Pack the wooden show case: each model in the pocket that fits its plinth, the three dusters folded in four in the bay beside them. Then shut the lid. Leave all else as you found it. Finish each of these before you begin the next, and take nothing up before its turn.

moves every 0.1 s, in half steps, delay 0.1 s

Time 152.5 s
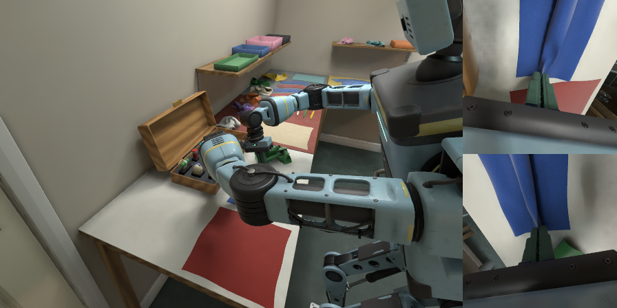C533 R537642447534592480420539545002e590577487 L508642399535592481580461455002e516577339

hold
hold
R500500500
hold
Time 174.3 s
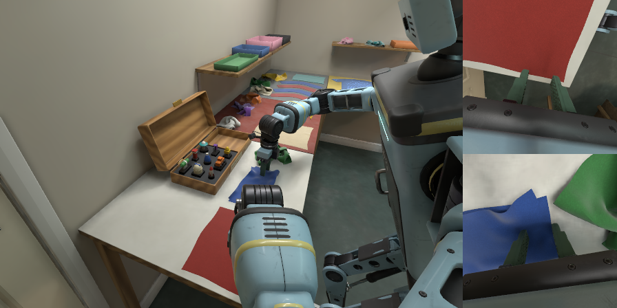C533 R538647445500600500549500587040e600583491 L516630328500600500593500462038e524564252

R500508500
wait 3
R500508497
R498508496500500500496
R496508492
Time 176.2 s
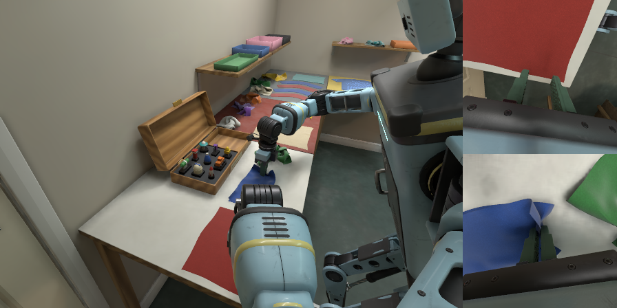C533 R536647441500600500548500587006e597584489 L516630328500600500593500462038e524564252

hold
hold
hold
hold
hold
hold
hold
hold
hold
hold
R501510498
hold
R501508498
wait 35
R501506498
R501500498
R500492497
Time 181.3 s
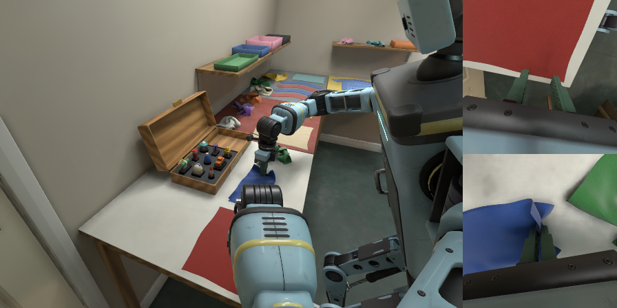C533 R536647441500600500548500587006e597584488 L516630328500600500593500462038e524564252

R498482496500500500495
R498476496
R498476496
R498484499
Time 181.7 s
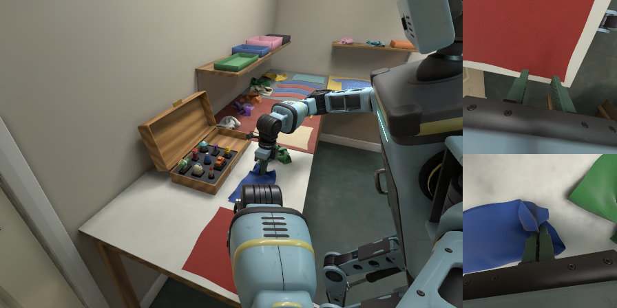C533 R536643440500600500548500588002e596583489 L516630328500600500593500462038e524564252

hold
hold
hold
hold
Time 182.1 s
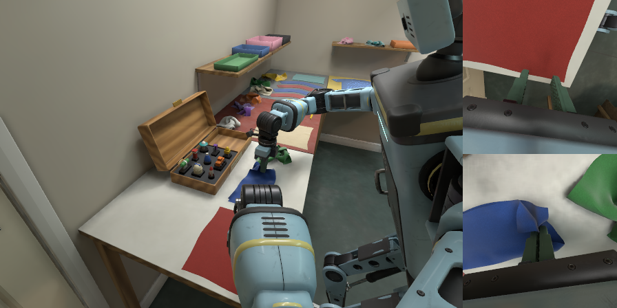C533 R535641440500600500548500588002e596582489 L516630328500600500593500462038e524564252

hold
R498490496
R496476492
R494460491
R494454488
R492460490
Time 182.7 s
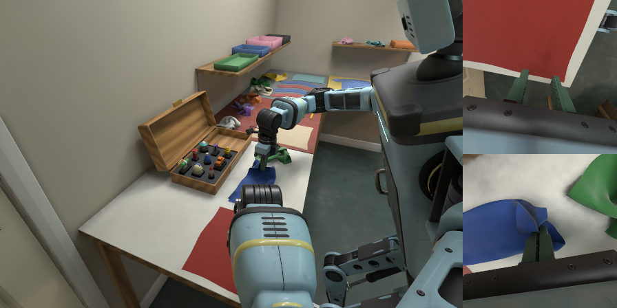C533 R535635439500600500549500587002e594580488 L516630328500600500593500462038e524564252

R496474492
R500486497
hold
hold
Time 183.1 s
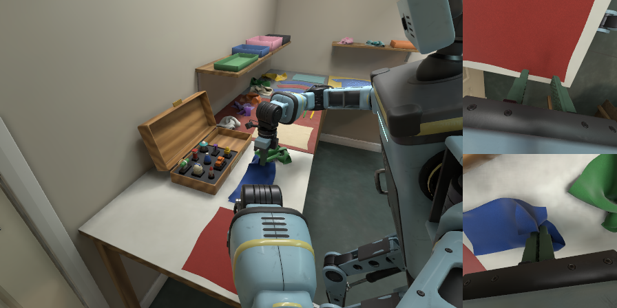C533 R534630437500600500548500588002e593579488 L516630328500600500593500462038e524564252

hold
hold
R497484498
R495464497
R495442494
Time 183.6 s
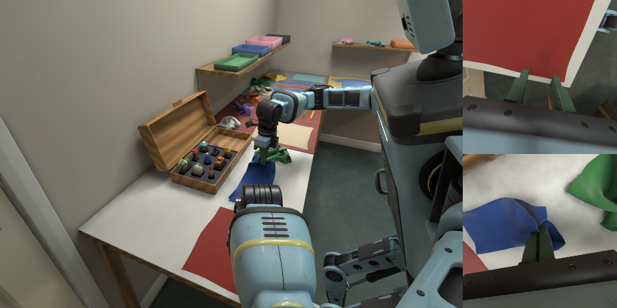C533 R533627437500600500549500587002e592577488 L516630328500600500593500462038e524564252

R496428492e483462500
R494420491
R491418491
R493420493e480448498
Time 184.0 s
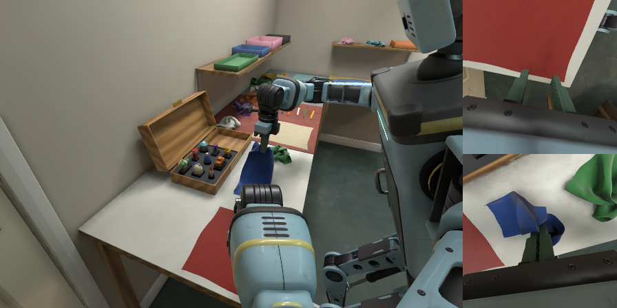C533 R532610435500600500549500587002e588569488 L516630328500600500593500462038e524564252

R493420495e484434501
R495420504500498500500e494426505
R495422514499498502500e501430506
R494424525500496503500e514434512
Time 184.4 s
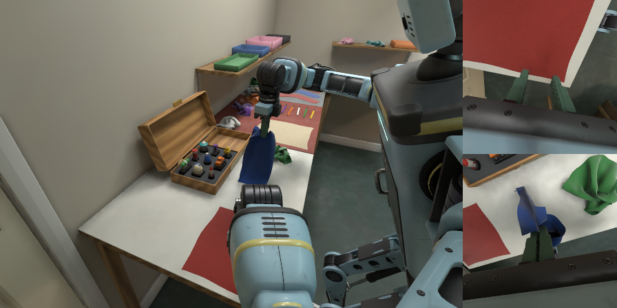C533 R531593436500600500548500588002e586555489 L516630328500600500593500462038e524564252

R496428534500496503500e518440510 Le497494500
R496434544500496503500e522448510
R495440553502496504500e526452511
R491454562502496504500e526462511
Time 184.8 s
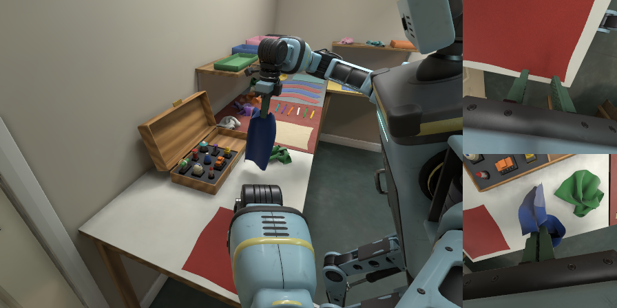C533 R530579445497600501545501589002e591543491 L516630328500600500593501462038e523563252

R485470570503496502500
R481484577502496501500
R477494579500496503500
R477498579
